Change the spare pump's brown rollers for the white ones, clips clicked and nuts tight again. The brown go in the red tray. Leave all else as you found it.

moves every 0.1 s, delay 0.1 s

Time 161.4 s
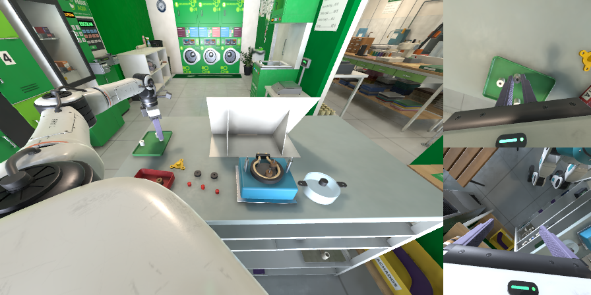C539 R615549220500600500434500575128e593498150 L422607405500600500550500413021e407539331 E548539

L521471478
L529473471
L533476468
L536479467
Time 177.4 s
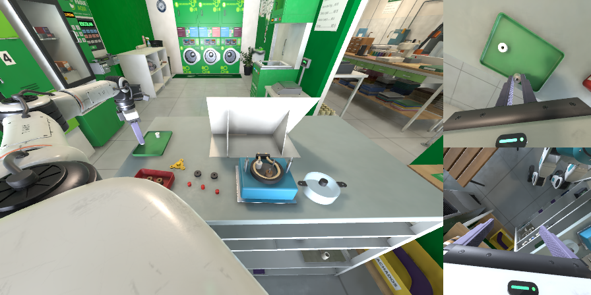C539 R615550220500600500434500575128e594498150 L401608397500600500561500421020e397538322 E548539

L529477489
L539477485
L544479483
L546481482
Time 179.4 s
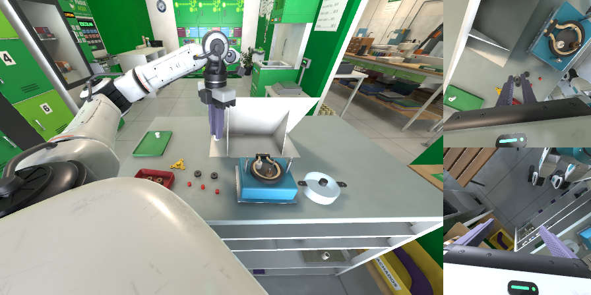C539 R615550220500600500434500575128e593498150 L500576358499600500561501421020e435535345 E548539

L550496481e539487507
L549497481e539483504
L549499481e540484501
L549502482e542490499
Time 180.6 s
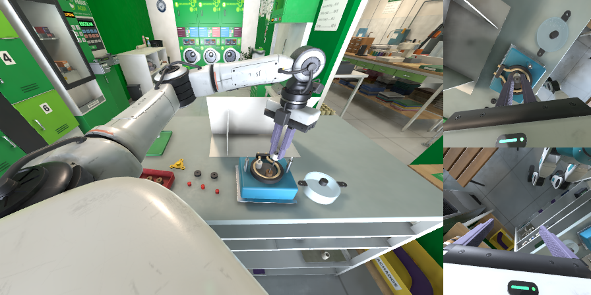C539 R615549220500600500434500575128e593498150 L545583341500600500561500421020e471529345 E548539

hold
L500501500
L500502500
L500503500
L500504500
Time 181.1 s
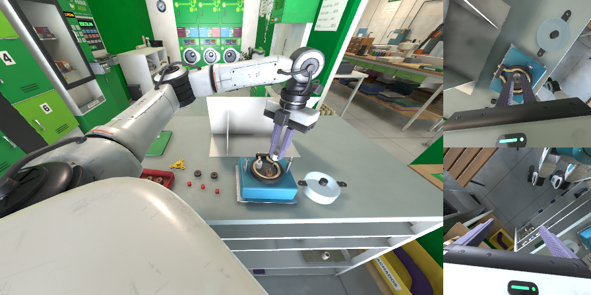C539 R615549220500600500434500575128e593498150 L545583341500600500561500421020e471530345 E548539

L500506500
L500506500
L500506500
L500506500
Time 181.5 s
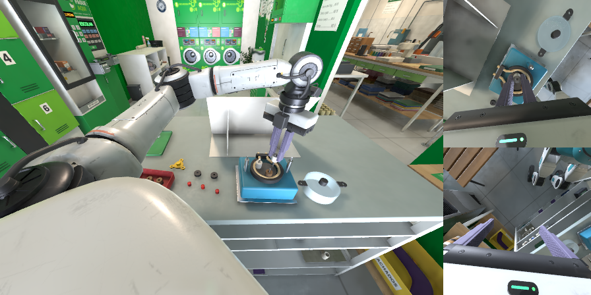C539 R615549220500600500434500575128e593498150 L545586341500600500561500421020e471531345 E548539

L500506500
L499505500
L499505500
L500505500
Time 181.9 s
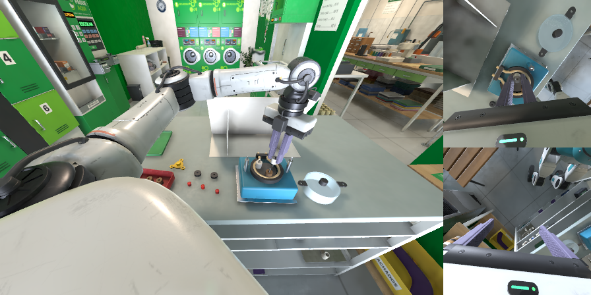C539 R615549220500600500434500575128e593498150 L545588341500600500561500421020e470532345 E548539

L500506500
L500506500
L500506500
L500506500
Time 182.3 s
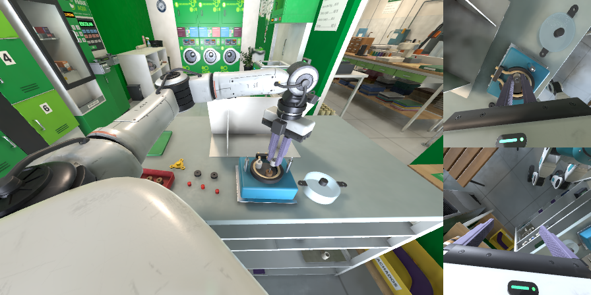C539 R615549220500600500434500575128e593498150 L545591341500600500561500421020e470533345 E548539

L500506500
L500505500
L500503500
L500502500500500500513
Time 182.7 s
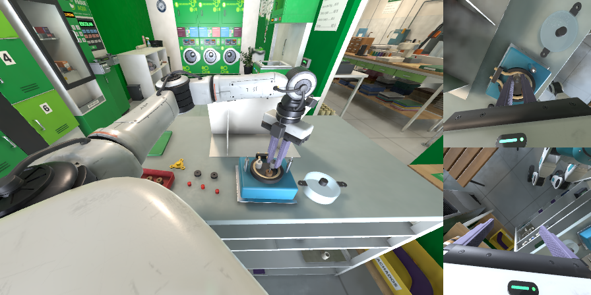C539 R615549220500600500434500575128e593498150 L545593341500600500561500421020e470534346 E548539

hold
hold
hold
hold
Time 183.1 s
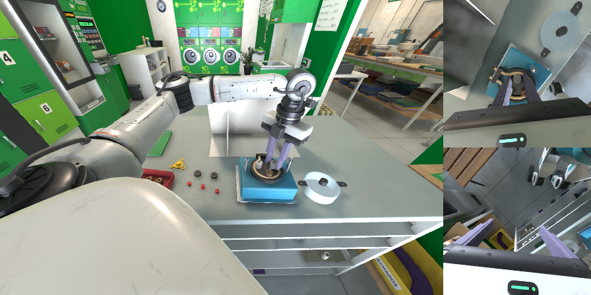C539 R615549220500600500434500575128e593498150 L545594341500600500561500421033e470534346 E548539

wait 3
L500498500
L500494500
L498486497500502500500
L496479492500504500500
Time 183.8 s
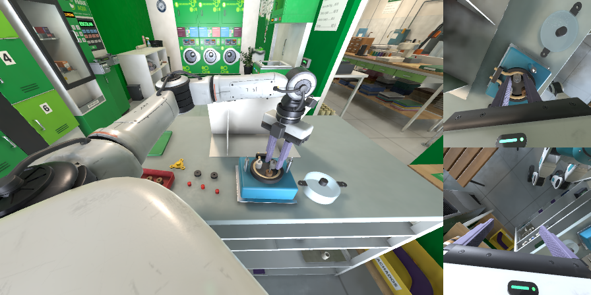C539 R615549220500600500434500575128e593498150 L544592341500600500561500421033e470533345 E548539

L491482485500505500500
L487489479500506500500
L487499480500507500500
L490507484500507500500
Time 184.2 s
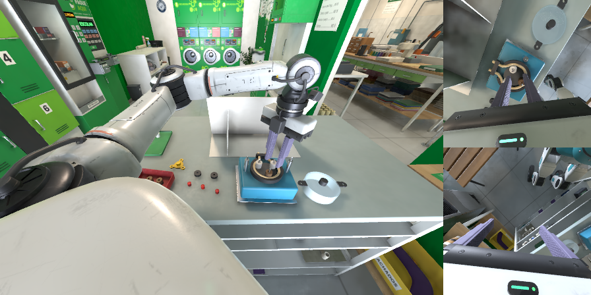C539 R615549220500600500434500575128e593498150 L540585333500600501554500416033e467531346 E548539

L494509491
L498505497
L500502500
L500501500
